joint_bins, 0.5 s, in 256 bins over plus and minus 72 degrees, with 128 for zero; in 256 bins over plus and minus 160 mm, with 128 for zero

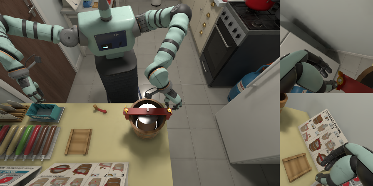R joints 45 118 -25 120 122 -62 39, 443 -368 1092, 0 1 -100, 99 17 0, 17, tips 13 25 104, 18 54 105, 4 54 105. L joints 128 48 -119 83 117 -90 132, 616 200 1038, -1 0 -100, -65 -76 0, 17, tips 13 -25 104, 18 -54 105, 3 -54 105. Torso joints 213. Base. Camera 856 -7 1608, -52 12 -84, 26 97 -2

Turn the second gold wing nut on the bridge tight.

128 128 128 128 128 128 128 53 128 128 128 128 128 128 128 128 128 125 124 125 127 129 128 139 54 128 128 128 128 128 128 128 128 128 128 128 128 128
